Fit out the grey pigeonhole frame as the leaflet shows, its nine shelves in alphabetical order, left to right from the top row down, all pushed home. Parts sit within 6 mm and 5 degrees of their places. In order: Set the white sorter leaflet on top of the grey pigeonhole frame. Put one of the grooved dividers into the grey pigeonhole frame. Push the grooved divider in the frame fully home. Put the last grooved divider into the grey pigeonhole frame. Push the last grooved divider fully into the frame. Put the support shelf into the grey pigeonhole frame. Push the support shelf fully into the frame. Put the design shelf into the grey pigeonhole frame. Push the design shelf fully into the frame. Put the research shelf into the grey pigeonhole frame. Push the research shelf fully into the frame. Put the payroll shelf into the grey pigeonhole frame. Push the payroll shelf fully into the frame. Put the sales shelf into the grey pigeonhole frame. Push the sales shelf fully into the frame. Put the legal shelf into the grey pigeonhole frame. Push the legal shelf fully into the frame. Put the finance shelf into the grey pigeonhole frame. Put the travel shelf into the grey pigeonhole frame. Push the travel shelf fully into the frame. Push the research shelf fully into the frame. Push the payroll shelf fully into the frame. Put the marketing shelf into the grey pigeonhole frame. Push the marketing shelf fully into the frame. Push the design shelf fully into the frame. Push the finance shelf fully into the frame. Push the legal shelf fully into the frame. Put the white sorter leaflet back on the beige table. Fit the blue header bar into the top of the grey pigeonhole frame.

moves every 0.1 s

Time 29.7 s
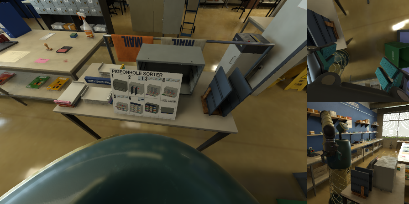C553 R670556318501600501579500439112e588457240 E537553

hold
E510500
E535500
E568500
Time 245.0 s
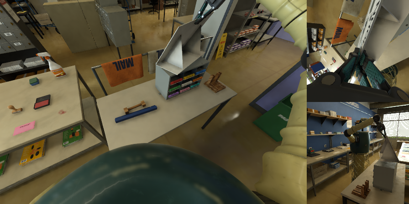C551 R569546440449585516565550443003e636540324 E508551

R492490487501482500500e493500505
R493490487501482500500e492500506
R494491487501482500500
R494492487500482500500
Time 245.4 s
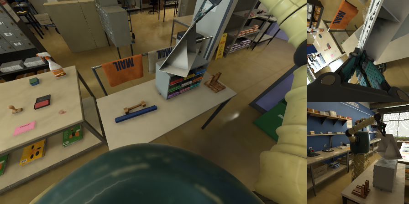C551 R566543435447585504577550461003e632540327 E508551

R493492487500482500500
R493491487501482501500
R493492486501482501500e491501506
R494493486500483500500e490496505
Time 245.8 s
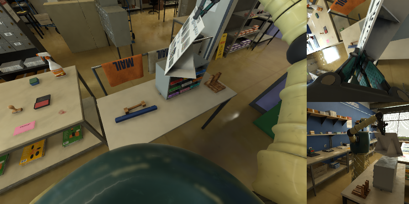C551 R564540428448585487585550487003e628539330 E508551

R493495487500482500500e489484501
R493494486501482500500e491479498
R493494485501483500500e491478498
R494495485500482500500e489478497
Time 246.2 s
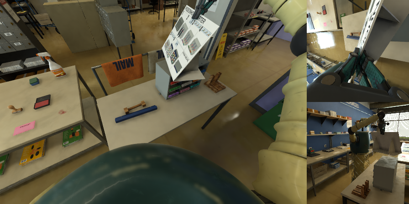C551 R561538423453585475586550508003e623531330 E508551

R495496486500482500500e488477497
R494497487501483500500e490478496
R494497486501483500500e490479496
R494497484500482500500e488479496
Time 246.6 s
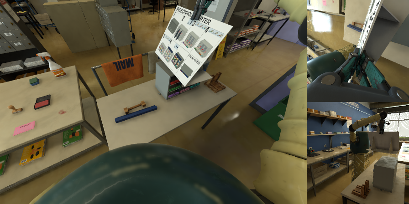C551 R558537416463585462579550535003e618522329 E508551

R494498485500482500500e487477495
R494500486500482500500e484471491
R495501485500482500500e481466489
R496501485501482499500e479466487
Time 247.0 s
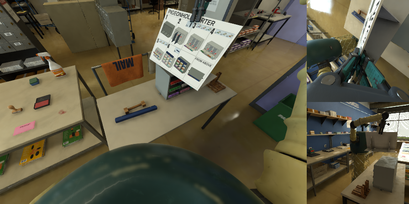C551 R556538410474584453568551553003e611510325 E508551

R495502485501482499500e479469488
R495503485500483500500e482474490
R496506486500483500500e486480492
R497508486500482500500e489485493
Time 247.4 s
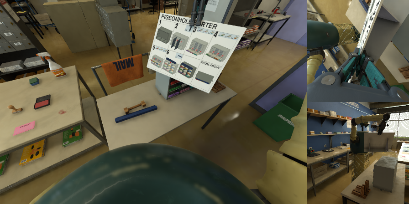C551 R555541403490585449548549572003e604498321 E508551

R497511485499482500500e488485493
R497513485500482500500e486483492
R497516486500482499500e488486492
R497519487500482499500e488487493
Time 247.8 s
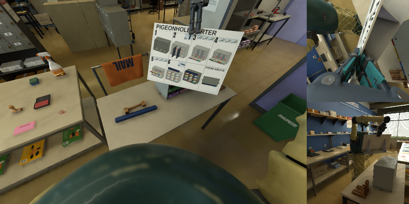C551 R554547398504585448529549582003e599491317 E508551

R500525488499482500500e494492496
R501530489499483501500e495493496
R503537490499483500500e493495498
R504542492500482500500e498502502
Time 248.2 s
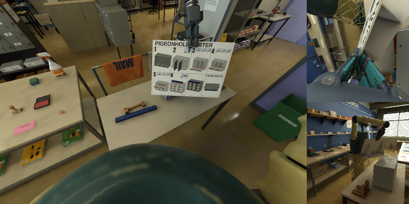C551 R555562392520585452503549587003e596488315 E508551

R505548495500483500500e504510507
R507565499498484499500e506519515
R508576507496485498500e503525521
R500504509498500500500 B500500500
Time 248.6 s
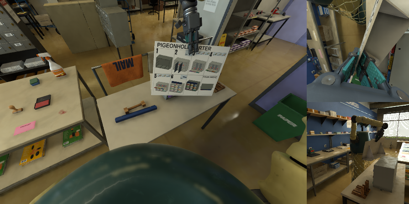C551 R556566392523588458492545589006e598488315 E508551

hold
hold
hold
hold
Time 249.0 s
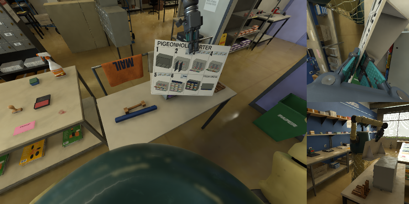C551 R556566392522589460492543590004e599487313 E508551

R499504500
R499503500
R500502499
R500502499
R500501499
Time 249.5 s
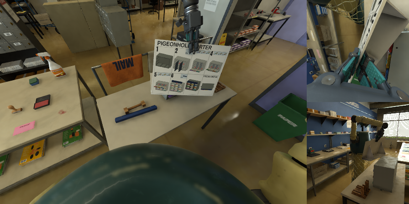C551 R556566392522589460492543590004e599487312 E508551

R500500500
R500498500496500498500
R501490498
R502481494
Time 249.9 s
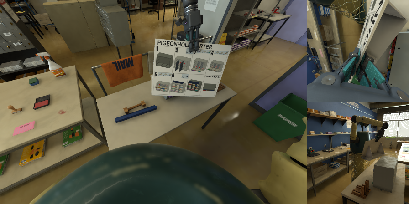C552 R556565392523587457492546588003e598487313 E508551

R503475491
R506476489500499500500
R513484483499495500500
R519494477498490499500e506482477
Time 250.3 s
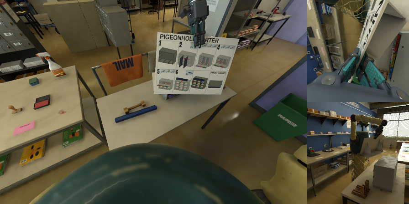C551 R559556388525587457491546588003e601482307 E508551

R521510476497487499500e505486481
R518525481497486498500e511498492
R514538492497487498500
R510544502497490499500
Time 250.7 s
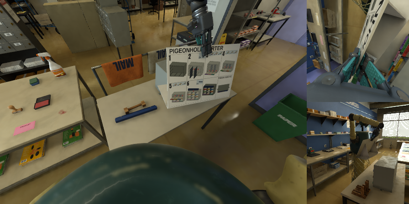C551 R568566379537584461473550582003e604480303 E508551

R505546507498492500500
R502545508499493500500
R499544510499494499500e498521524
R498544513498496499500
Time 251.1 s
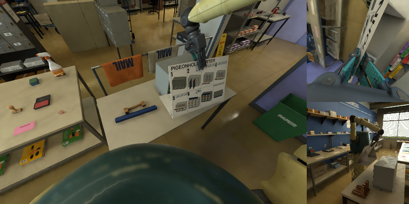C551 R570586382542583464464551578003e604488311 E508551

R498545515498497500500
R497544515499497500500
R495543514e491524525
R493541513500499500500e492526525
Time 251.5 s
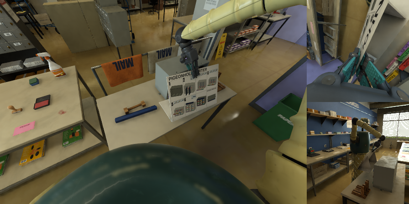C551 R569606389544583465462553576003e600498322 E508551

R494534512e493522520
R496525509
R497513504
hold
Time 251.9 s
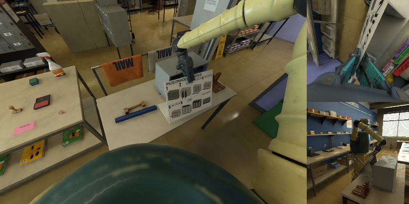C552 R567618393544583465461552576003e598505329 E508551

hold
hold
R500508503500498497500
R500517505500496494500
